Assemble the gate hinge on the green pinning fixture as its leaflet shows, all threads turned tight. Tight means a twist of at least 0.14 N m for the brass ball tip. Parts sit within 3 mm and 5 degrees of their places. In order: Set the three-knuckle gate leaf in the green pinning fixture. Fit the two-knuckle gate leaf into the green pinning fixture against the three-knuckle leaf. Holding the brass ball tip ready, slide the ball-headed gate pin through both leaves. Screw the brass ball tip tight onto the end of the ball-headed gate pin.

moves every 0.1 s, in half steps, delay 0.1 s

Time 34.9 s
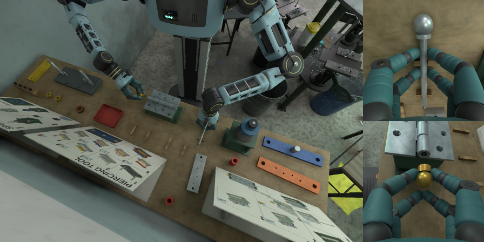C565 R443672363563564456461478411013t519487631i519516631m481505629r481493629e377602448 L525683330500600500592500462007t519512631i519488631m481489632r481513631e594623362

Lt500495498i500507497m500509496r500492497
Lt500490496i500511494m500514493r500486494
Rt500508497 Lt500490496i500513494m500515493r500485493
hold
Lr500486494
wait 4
L501482501
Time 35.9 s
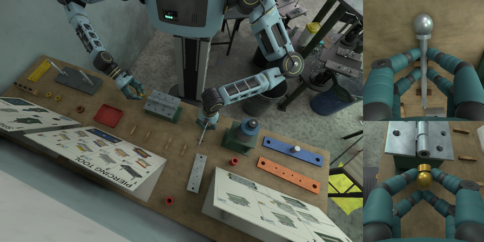C565 R443672363563564456461478411013t519487631i519516631m481505629r481493629e377602448 L525683330500600500592500462005t519510630i519489630m481490631r481511630e594623362

L501462501
L501440501
L500422500
L496402493500512500500
L489392480500530500500
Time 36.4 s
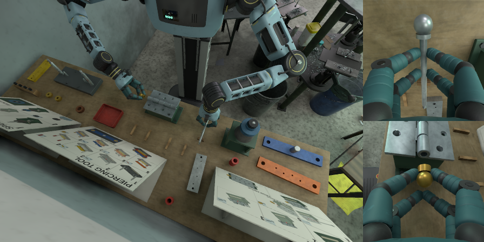C565 R443672363563564456461478411013t519487631i519516631m481505629r481493629e377602448 L524671329500600500592500460005t519510630i519489630m481490631r481511630e595620360

L478414457500566500500
L468446439501598499500
L468478445501620499500
L476498464500628500500
L493510501499626501500
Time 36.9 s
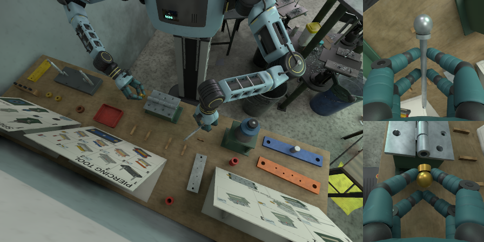C565 R443672363563564456461478411013t519487631i519516631m481505629r481493629e377602448 L519660320500600501547501412005t519510630i519489630m481490631r481511630e587615352

L507516533499622501500
L515520558499614501500
L515524569499602501500
L505528559500576500500
L493528544500546500500
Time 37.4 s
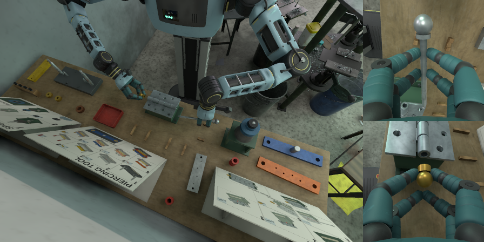C565 R443672363563564456461478411013t519487631i519516631m481505629r481493629e377602448 L520665329500600500470500405005t519510630i519489630m481490631r481511630e592614355

L487520524
L491510511
hold
hold
hold
L500498503500502500500t500489495i500516492m500518491r500483492
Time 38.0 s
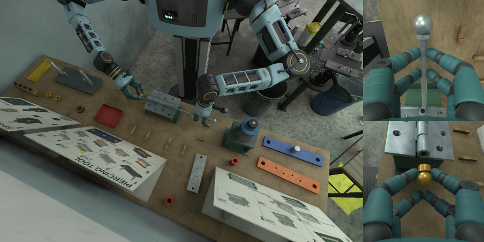C565 R443672363563564456461478411013t519487631i519516631m481505629r481493629e377602448 L519668332500600500461500408005t519510630i519489630m481490631r481511630e592615355

L496498504501504501500i500517491r500482491
L491498506m500519491
L490498507
L490498507
Ri501483492 L490498507
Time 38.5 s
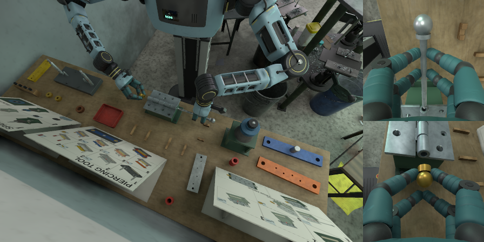C565 R443672363563564456461478411013t519487631i519516631m481505629r481493629e377602448 L517668333500600501460500408004t519510630i519490630m481491631r481511630e590616355

L489498506
L487498507
L487498507
L490498507
L490498507500502500500
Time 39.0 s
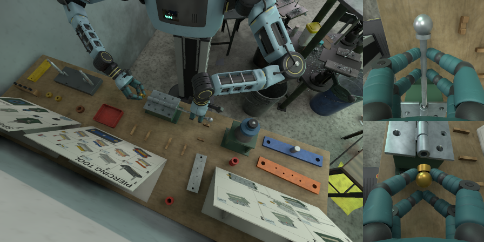C565 R443672363563564456461478411012t519487631i519515631m481505629r481493629e377602448 L514668334500600501460500408004t519510630i519490630m481491631r481511630e588617354

L490498507
L491498506
L496498504
Ri501484494
hold
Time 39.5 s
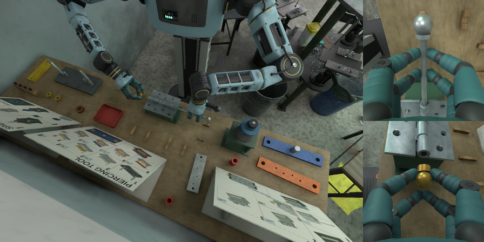C565 R443672363563564456461478411012t519487631i519515631m481505629r481493629e377602448 L512668335500600501459501409004t519510630i519490630m481491631r481511630e587617353

hold
L486498508
L470498515
L456498521
L452498522
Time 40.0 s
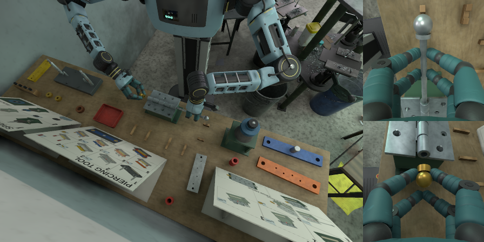C565 R443672363563564456461478411013t519487631i519515631m481505629r481493629e377602448 L508668336500600501459501409004t519510630i519490630m481491631r481511630e583618352

L449498522
L450498524
L452498522
L459498521
L472498514
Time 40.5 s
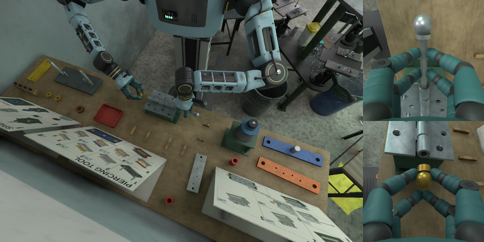C565 R443672363563564456461478411013t519487631i519515631m481505629r481493629e377602448 L498668341500600501459501409004t519510630i519490630m481491631r481511630e573621350

hold
Ri501484493
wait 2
Lt500494498i500509496m500510496r500490496
Lt500501500i500501500m500499500r500499500
Lt500502500i500498500m500498500r500502500
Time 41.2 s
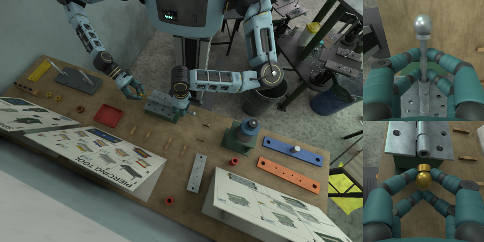C565 R443672363563564456461478411013t519487631i519515631m481505629r481493629e377602448 L496668342500600501459500409006t519511630i519489630m481490631r481512631e572621350

Lt500504500i500496500m500496500r500504500
Lt500508500i500492500m500490500r500508500
Lt500508500i500491500r500508500
Li500494500r500505500
Ri501484493
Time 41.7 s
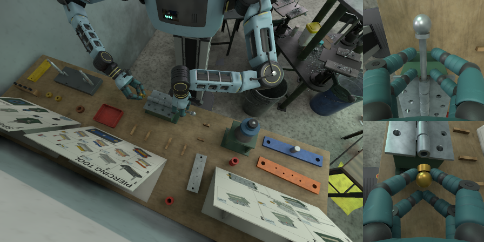C565 R443672363564564456461478411013t519487631i519515631m481505629r481493629e377602448 L496667342500600501459500409023t519520630i519480631m481480631r481520631e572621350

Ri501484493 L506500500501500504500
Ri501484493 L511498497504498513500
Ri501484493 L520496495510498524500t500500501
Ri501484493 L526494492512498533500
Ri501484493 L531492489515498538500
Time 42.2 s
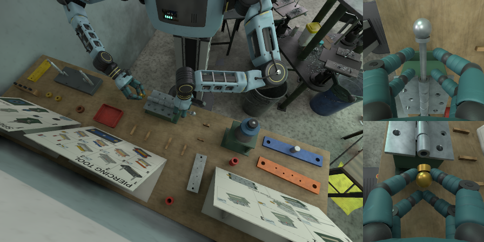C565 R443672363564564456461478411013t519487631i519515631m481505629r481493629e377602448 L498667341489599505460500408025t519521631i519480631m481479631r481520631e579621352

Ri501484493 L531492489517498540500
Ri501484493 L530492490517498537500
Ri501484493 L524494490514498531500
Ri501484493 L518496493510498521500
Ri501484493
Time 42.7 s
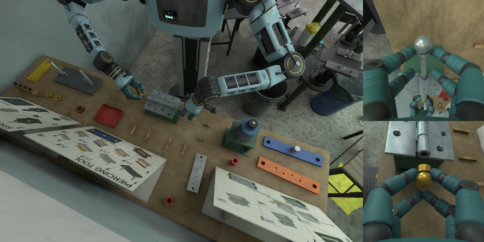C565 R443672363563564456461478411013t519487631i519515631m481505629r481493629e377602448 L503666339465592515461500408025t519521631i519480631m481479631r481520631e593620359

Ri501484493 L503498500503498506500
Ri501484493 L501500501
Ri501484493
Ri501484493
Ri501484493 Lt500494500i500504501m500506500r500496501
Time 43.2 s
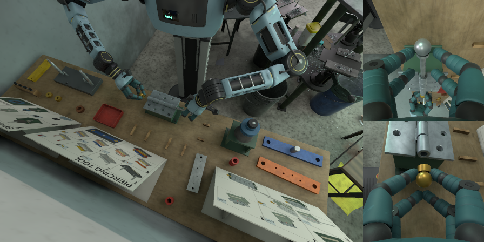C565 R443672363563564456461478411013t519487631i519515631m481505629r481493629e377602448 L503666338462591516462500408025t519521631i519480631m481479631r481520631e594620360

Ri501484493 Lr500496501
Ri501484493 L503498503t500494500r500495500
Ri501484493 Lt500494500i500505500m500506500r500494500
Ri501484493 Lt500499500i500501500m500506500r500494500
Ri501484493 L503500503t500497499i500505499m500503499r500497499
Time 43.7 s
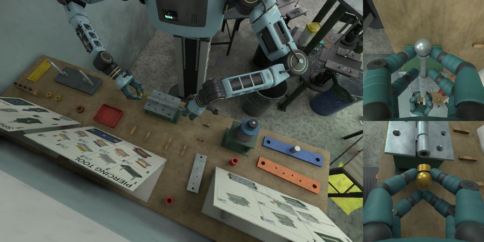C565 R443672363563564456461478411013t519487631i519515631m481505629r481493629e377602448 L503665339462591516462500408016t519515632i519483632m481487631r481513631e594620360

Rt500510496i501484493 Lt500494497i500510496m500506497r500494497
Ri501484493 Lt500490496i500514494m500510495r500490495
Ri502484493 Lt500490496i500514494m500510495r500490495
Ri502484493 Lm500507497
Ri502484493 Lr500495498
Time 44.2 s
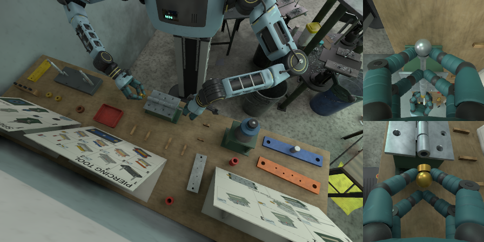C565 R443672363563564456461478411012t519487631i519515631m481505629r481493629e377602448 L503666339462591516462500408013t519514631i519484631m481494628r481506628e594620360

Ri502484493 L497498503501500504500
Ri502484493 L487498507504500510500
Ri502484493 L476496513507500518500
Ri502484493 L467496515510500524500
Ri502484493 L463496517510500527500
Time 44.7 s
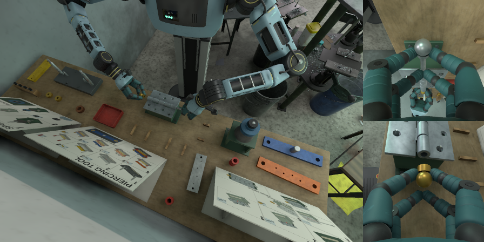C565 R443672363563564456461478411012t519487631i519515631m481505629r481493629e377602448 L500665340455587519462500408013t519514631i519485631m481494628r481506628e594621361

Ri502484493 L462496518511500526500
Ri502484493 L460496519508500523500
Ri502484493 L462498518506500517500
Ri502484493 L463498517504500513500
Ri502484493 L466500517503500509500
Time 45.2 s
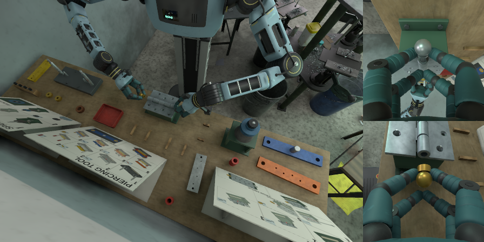C565 R443672363563564456461478411012t519487631i519515631m481505629r481493629e377602448 L491664343443578524462500408013t519514631i519485631m481494628r481506628e592624362

Ri502484493 L474500514503500506500
Ri502484493 L486500508
Ri502484493
Ri502484493
Ri502484493 L500500503
Ri502484493
R503498500i502484493
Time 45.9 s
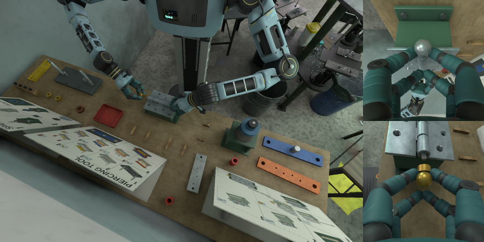C565 R443672363563564456461478411012t519487631i519515631m481505629r481493629e377602448 L488664345441577525462500408013t519514631i519485631m481494628r481506628e590626362

R511498497501498504500i502484493 L500502503
R521496493503496509500i502484493 L500504503
R521496493i502484493
R516496493i502484493
R510498496i502484493
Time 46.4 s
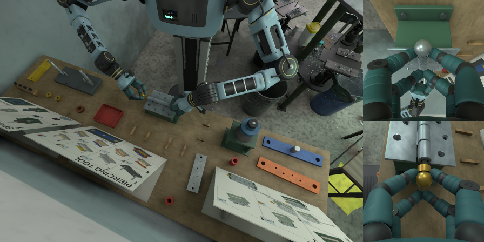C565 R446672362562566458463478410012t519487631i519515631m481505629r481493629e377605446 L488664345441577525462500408013t518514631i519485631m481494628r481506628e590626362

R509500497i502484493
R507500499i502484493
Ri502484493
R504498501i502484494
Ri502484494
Ri502484494
Ri502484493
